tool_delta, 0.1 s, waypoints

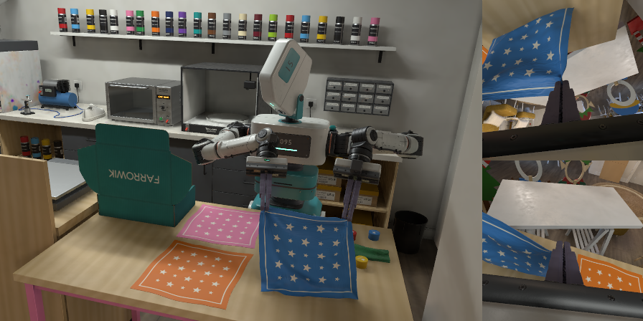R 89 488 1052, -5 57 -82, -100 -1 6, 2. L 317 482 988, -27 73 -62, 91 -1 -40, 2. Base. Camera 747, 1 32 95, 100 -4 0

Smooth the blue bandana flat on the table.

R542508512500509500498 L457505505499493499502 B500500500
